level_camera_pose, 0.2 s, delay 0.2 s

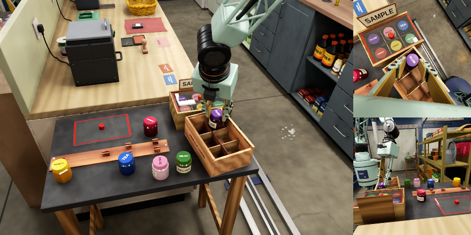R 147 617 761, 16 93 35, 92 -1 -40, 47. Base. Camera 740, 0 64 76, 100 0 0
R537654440516593535592499460047 B500500500

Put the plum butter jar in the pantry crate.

R537662440515593535592500460042
